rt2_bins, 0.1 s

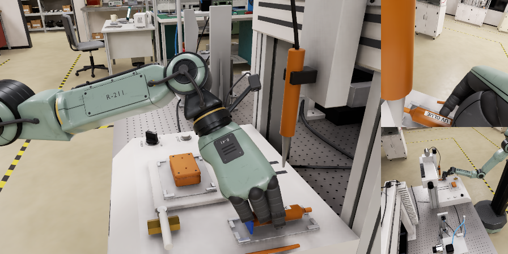R 725 -259 127, 39 -1 -92, -3 -100 0, 9, tips 20 37 148, 21 75 150, 8 54 76, -13 51 67. Camera 526 -615 472, 17 89 -43, 98 -21 -3

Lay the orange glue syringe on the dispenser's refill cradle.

0 129 128 127 128 128 128 255 128 124 129 127 132 129 128 128 128 128 128 128
